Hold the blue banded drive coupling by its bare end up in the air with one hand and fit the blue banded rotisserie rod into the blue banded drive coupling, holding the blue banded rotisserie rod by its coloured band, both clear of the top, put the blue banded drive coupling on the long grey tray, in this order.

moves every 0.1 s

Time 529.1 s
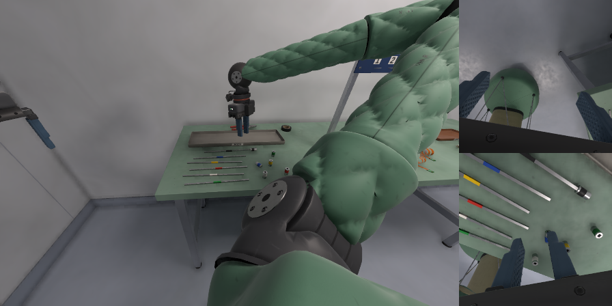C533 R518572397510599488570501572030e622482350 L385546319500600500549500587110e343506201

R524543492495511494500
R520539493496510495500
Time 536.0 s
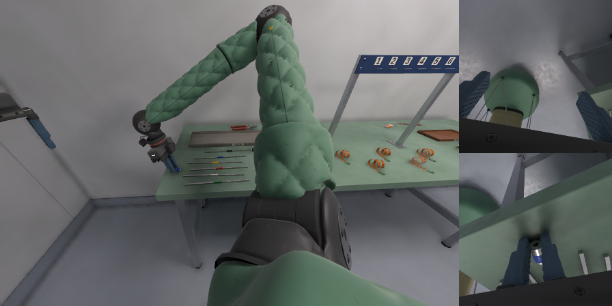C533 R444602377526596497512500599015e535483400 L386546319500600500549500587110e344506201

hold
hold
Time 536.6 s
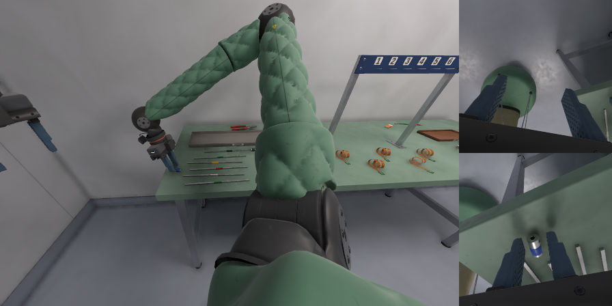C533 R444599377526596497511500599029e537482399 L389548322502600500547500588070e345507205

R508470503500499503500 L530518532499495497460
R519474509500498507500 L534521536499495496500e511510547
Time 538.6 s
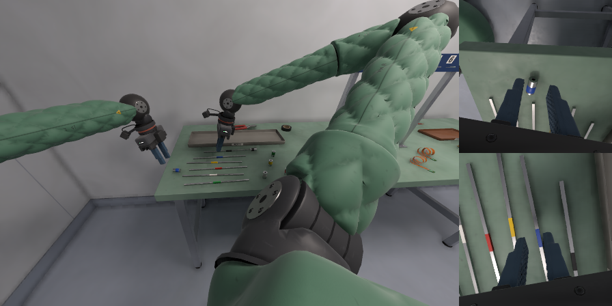C533 R489591400474597497490501599021e613487364 L437590376526597496513500599030e367531264

R502498499
hold
hold
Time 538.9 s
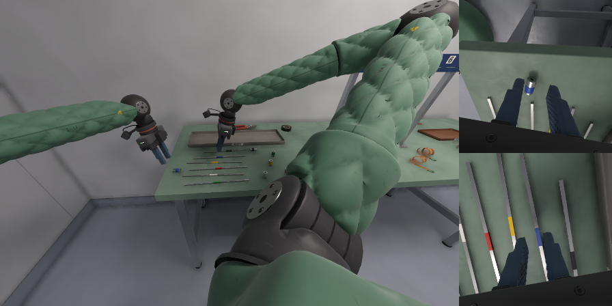C533 R489591400474597497490501599021e614487364 L437590377526597497512500599030e367531265

hold
hold
R500498499 L500498497
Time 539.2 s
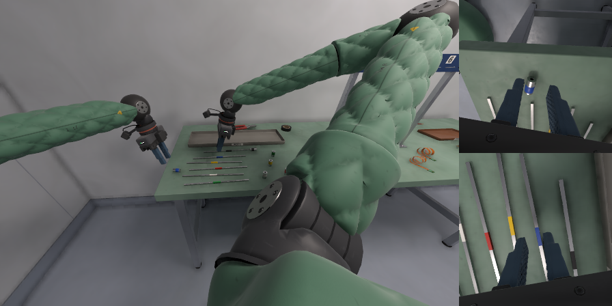C533 R489591400474597497490501599021e614487364 L437590377526597497512500599030e367531265

L500497497
hold
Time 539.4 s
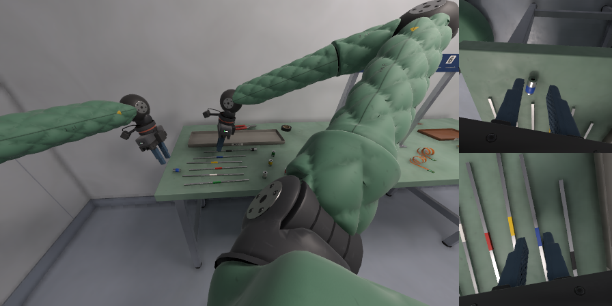C533 R489591400474597497489501599021e614487364 L437590376526597497512500599030e367531264

hold
hold
R501505499 L507503497
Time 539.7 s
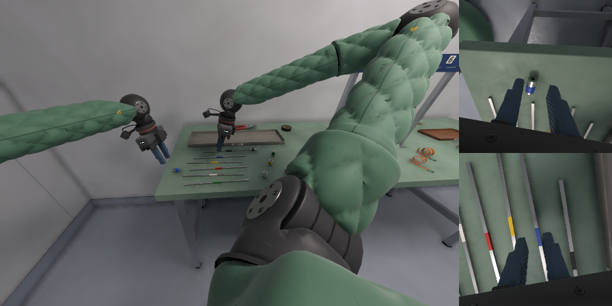C533 R489591400474597497489500599021e614487364 L437590376526597497512500599030e367531265

R501511499501500500500 L513508496
R501517499 L515515496
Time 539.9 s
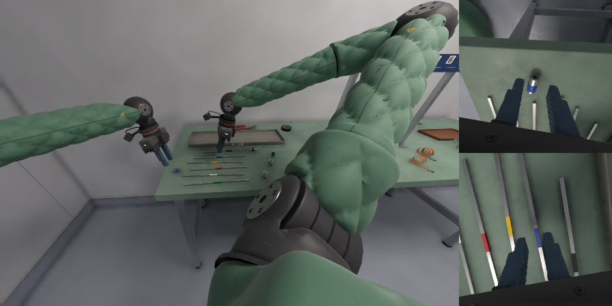C533 R489594400474597497489500599021e613488365 L441592376526597497512500599030e367532265

R500518500 L512519496
R500516500500501500500 L507519497
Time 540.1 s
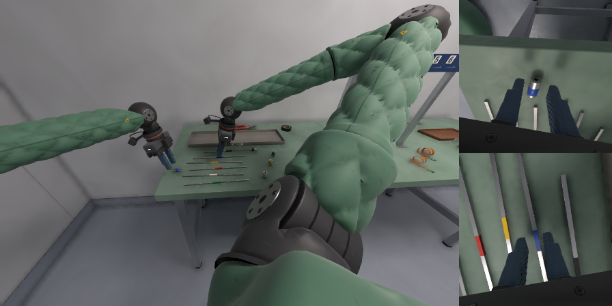C533 R489598400474597497489500599021e612489367 L443597375526597497512500599030e368534266

R500512499 L503515498
R501508498 L501512499
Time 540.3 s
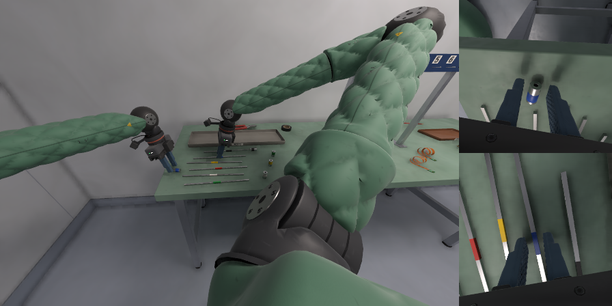C533 R489600400474597497490500600021e611489368 L443599375526597497512500599030e367536266

R501506499 L501509499
L500504499
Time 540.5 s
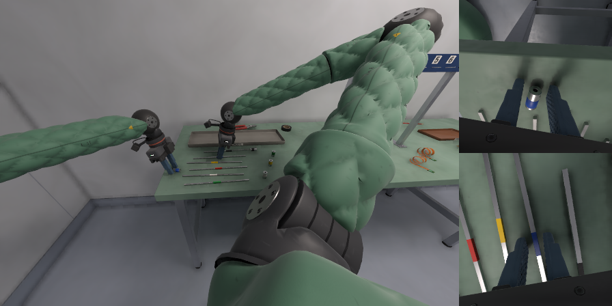C533 R489602400475597497490500600021e611490369 L443602375526597497512500599030e368537267

R500500499
hold
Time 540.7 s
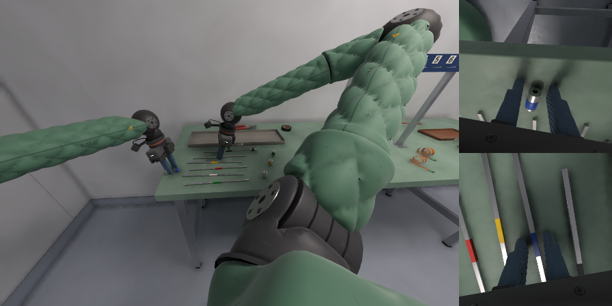C533 R489602400474597497490500600021e611490369 L443602375526597497512500599030e367538266

R500498499501500500479 L501498498501500500470
hold
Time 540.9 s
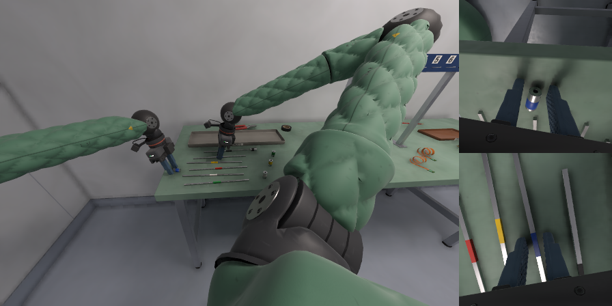C533 R489602400475597498490499600021e611490369 L443602375526597497512500599030e367538266

hold
L500498499
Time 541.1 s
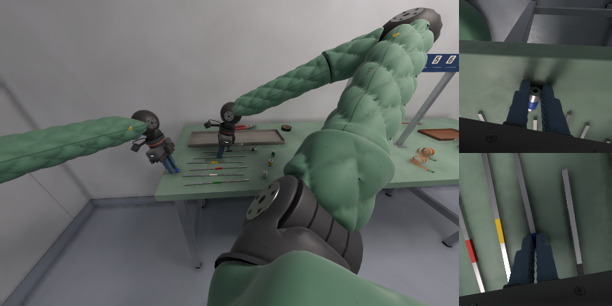C533 R489602400475597498490499600005e611490369 L443602375526597497512499599015e367538266

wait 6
L501498499
hold
hold
hold
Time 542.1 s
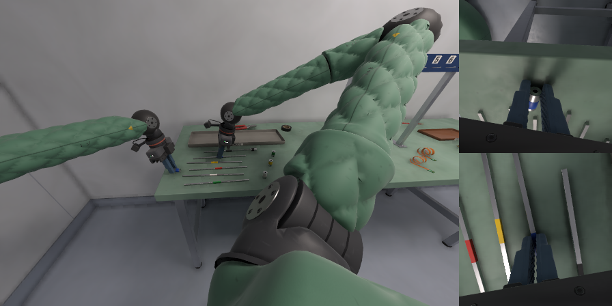C533 R489602400475597498490499600005e611490369 L443602375526597497512499599015e367537266

R500489498 L500490499
R500479498 L500479500e505491504
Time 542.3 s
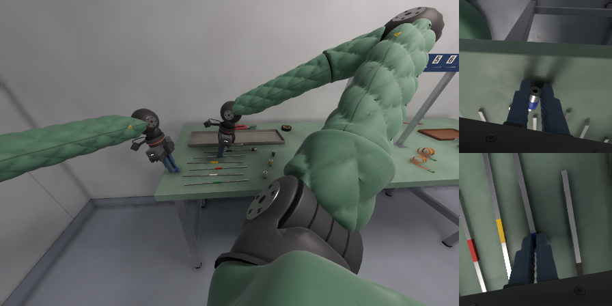C533 R489600400474597498490499600005e611489368 L443600375526597497512499599015e367537266

R501466498 L500466501499499500500e508484506
R501460495501501501500 L499460504498498500500e511484509
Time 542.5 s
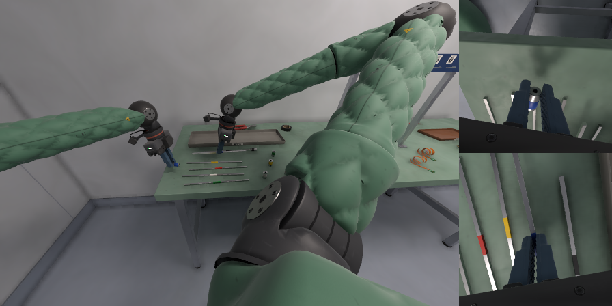C533 R489593400474597498491499600005e613488366 L443593376526597496512501599015e368533266

R497460487505504501500 L495464516493496500500e522486520
R492466479509507501500 L491473527489494500500e533494533
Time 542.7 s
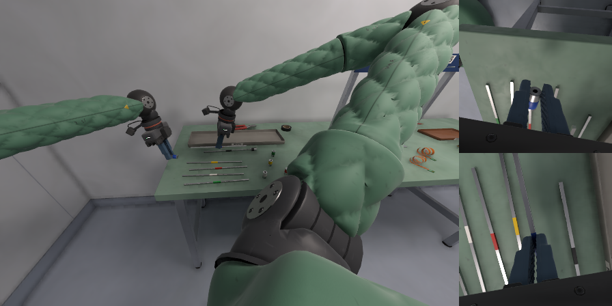C533 R488585397474596504494495600005e614485361 L441586380526596492508506599015e371529268

R484476478509506500500 L490483531488493501500e537500536
R478486484506504501500 L491489527490494501500e535502532
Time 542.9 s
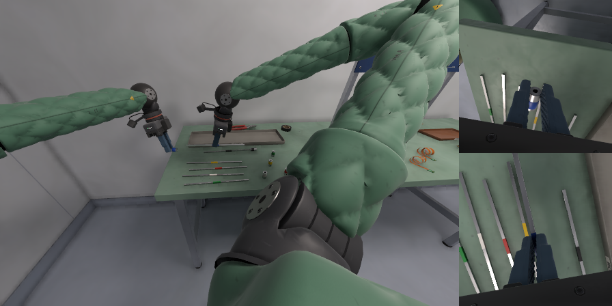C533 R484581393474596511498488599005e612479358 L439583387526595485503515599015e378528275

R479494492503502501500 L495493519493496501500
R484496496e484499516 L500495513495497501500
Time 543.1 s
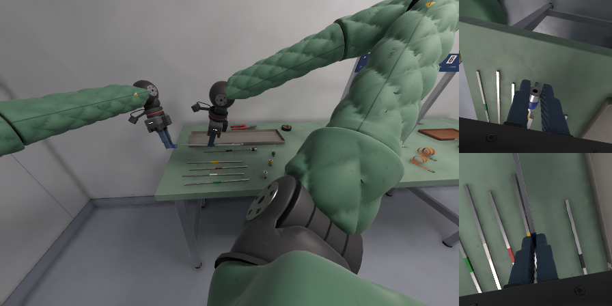C533 R480580392474596513500487599005e609477360 L439582390526594481501520598015e383528279

R492497497e489500512 L502496505
Re494503508
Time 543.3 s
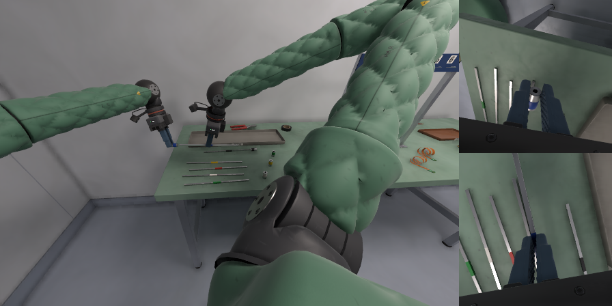C533 R479581391474596513500487599005e607476361 L439582391526594480500521598015e386527281

hold
hold
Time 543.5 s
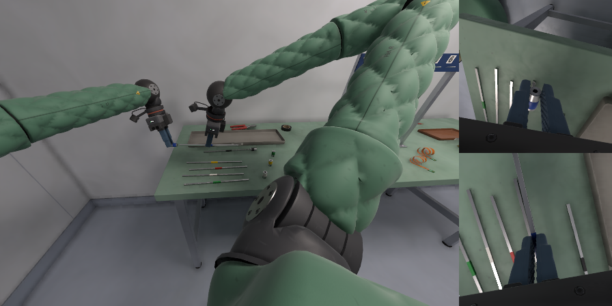C533 R479580391474596513500487599005e607476361 L439581391526595480500521598015e385527281

hold
hold
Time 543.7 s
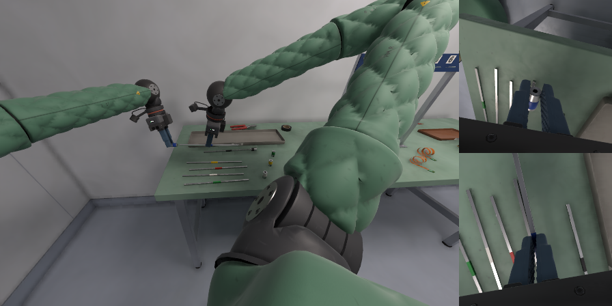C533 R479580391474596513500487599005e607476361 L439582391526594480500521598015e385527281

L500499499
L500499499
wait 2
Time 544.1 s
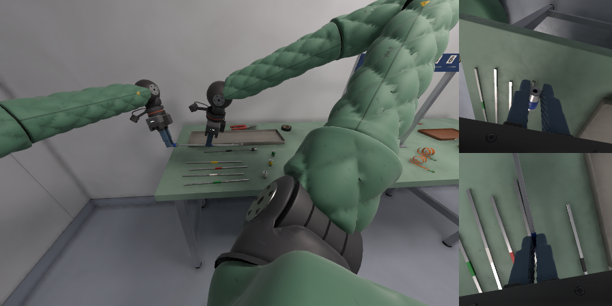C533 R479580391473596513500487599005e607477361 L439582392526594480500521598015e386528281

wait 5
R499499501
R498500502
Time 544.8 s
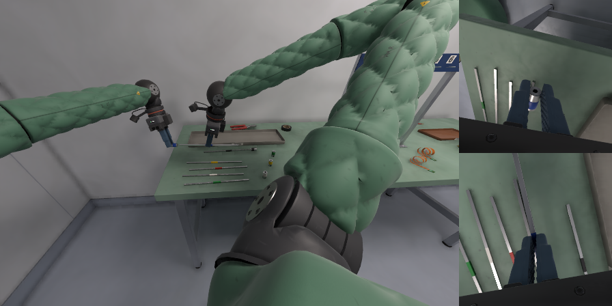C533 R479580392473596513500487599005e607477362 L439582392526594480500521598015e385528281

R497500501
R497499499
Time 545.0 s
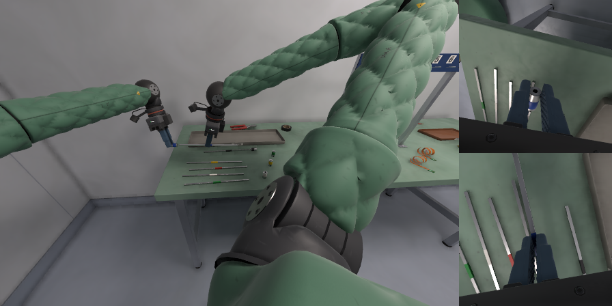C533 R478581392473596513500487599005e606477363 L439582392526594480500521598015e386528281

R497498499
R498498499 L500498498
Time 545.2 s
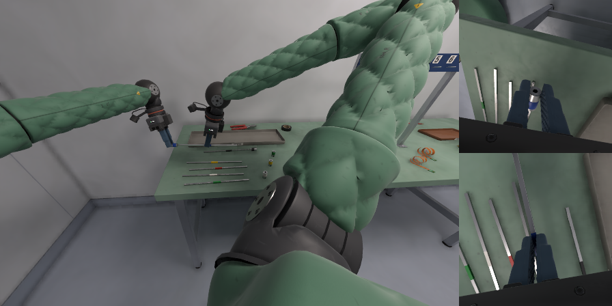C533 R477581392474596513500487599005e606477363 L439582391526594480500521598015e386528281

R498498499
R497498498
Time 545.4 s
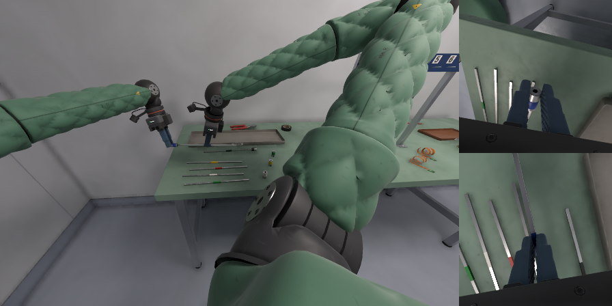C533 R477581392473596513500487599005e605477364 L439582391526594480500521598015e385527281

hold
R498498499
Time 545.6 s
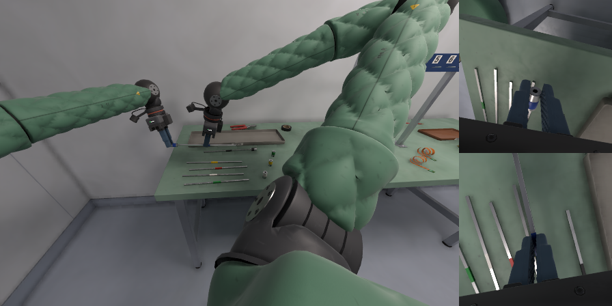C533 R476581392474596513500487599005e605477364 L439582391526594480500521598015e385528281

hold
hold
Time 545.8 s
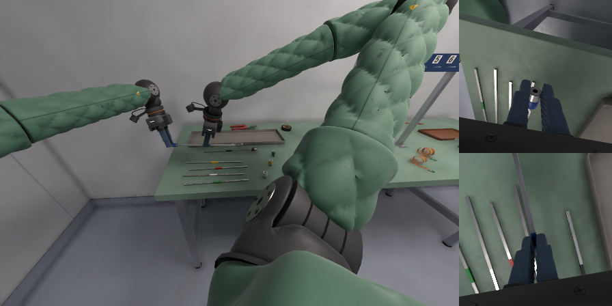C533 R476581392474596513499487599005e605477365 L439582391526595480500521598015e385527281

hold
R500498498
R497498498
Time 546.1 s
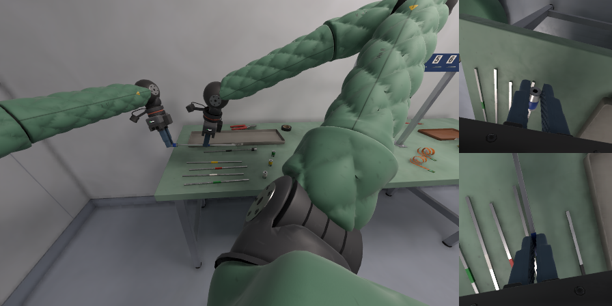C533 R476581392473596513499487599005e605477365 L439582391526595480500521598015e385527281

R495498499
R494498499
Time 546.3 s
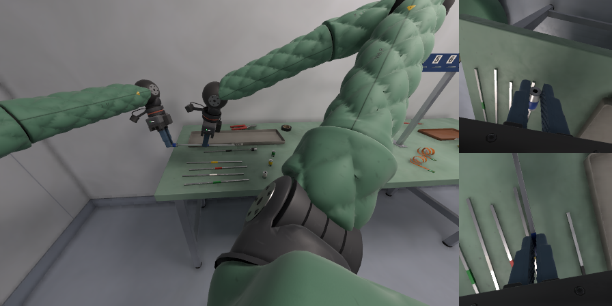C533 R475581392474596513499487599005e604478366 L439582391526595480500521598015e385528281

R494498499
R495498499
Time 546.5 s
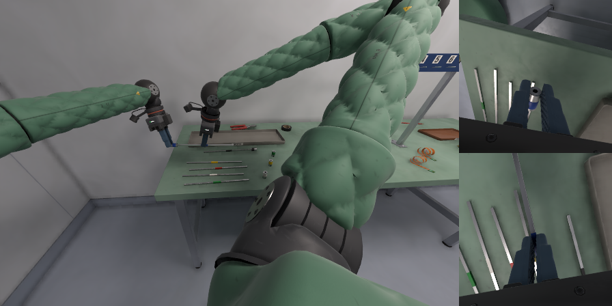C533 R474581392474596513499487599005e603478367 L438582391526595480500521598015e385527281

R496498499
R496498499
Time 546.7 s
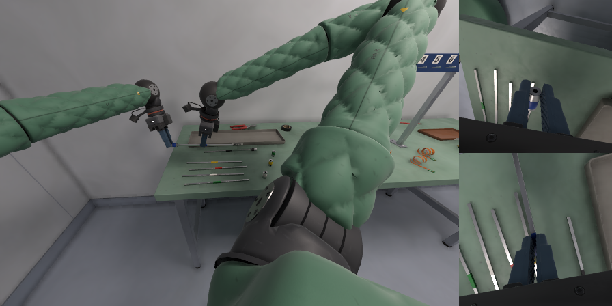C533 R473581392474596513499487599005e602478367 L438582391526595480500521598015e385527281

R497498499
hold
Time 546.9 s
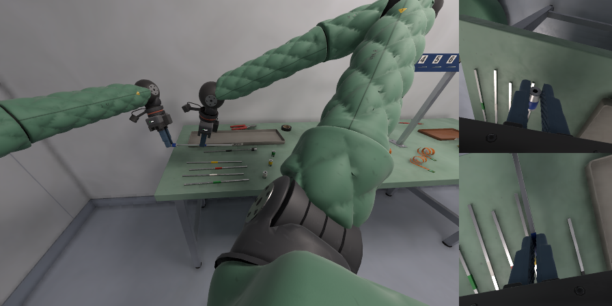C533 R472581392474596513499487599005e602478368 L438582391525595480500521598015e385527281

hold
L502498499500500499500
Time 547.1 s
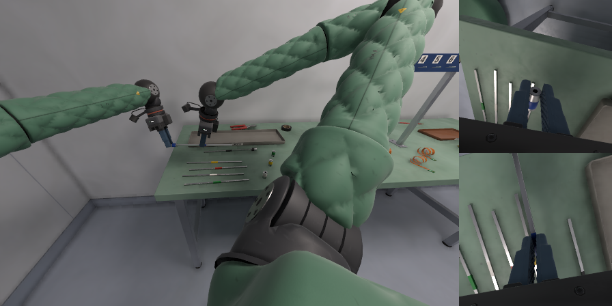C533 R472581392474596513499487599005e602478368 L438582391525595480500521598015e385527281

hold
hold
R501498498
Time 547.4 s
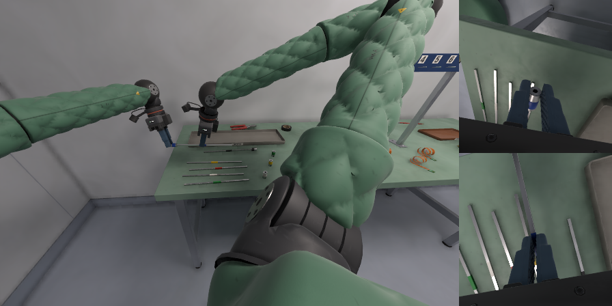C533 R472581392474596513500487599005e602478368 L438582392526594480500521598015e386528281

R502498498
R503498499
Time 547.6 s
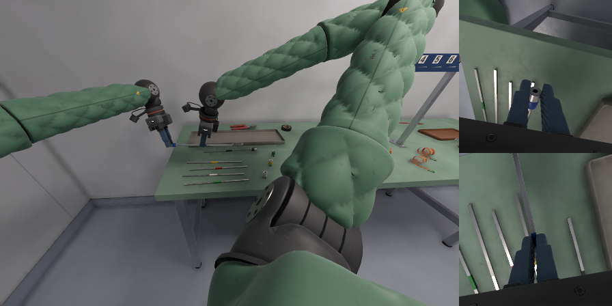C533 R472581392474596513500487599005e602478368 L439582392526594480500521598015e386528281

hold
hold
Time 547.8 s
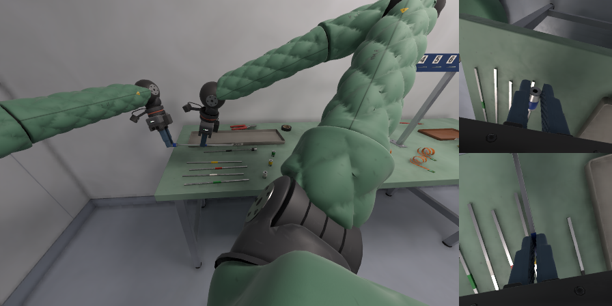C533 R473581392473596513499487599005e603478367 L439582392526594480500521598015e386528281

hold
L500498498500500500517
hold
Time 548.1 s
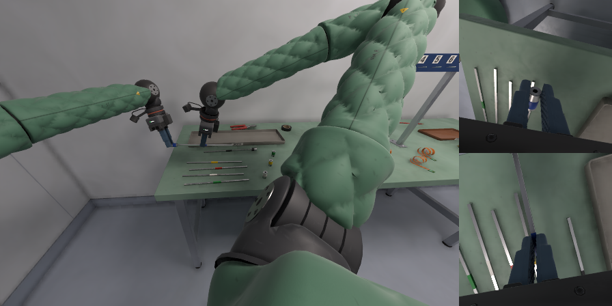C533 R473581392473596513499487599005e603478367 L439582392526594480500521598015e386528281

hold
hold
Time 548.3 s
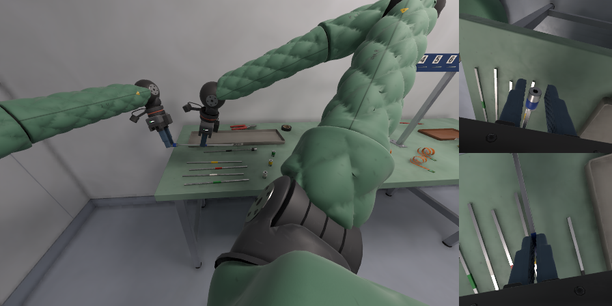C533 R473581392473596513499487599005e603478367 L439582391526594480500521598032e385528281

hold
hold
L500494499
